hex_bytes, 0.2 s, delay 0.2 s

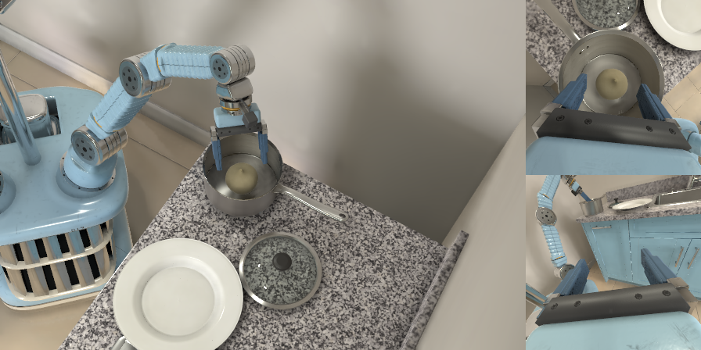R -694 1451 748, 98 17 -8, -8 1 -100, 94. L 39 1404 851, 12 84 -53, -98 3 -18, 90. Camera 2408, 5 86 50, 100 -6 0

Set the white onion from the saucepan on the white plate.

8008008008008008000007A97FE8F982C7277890AE
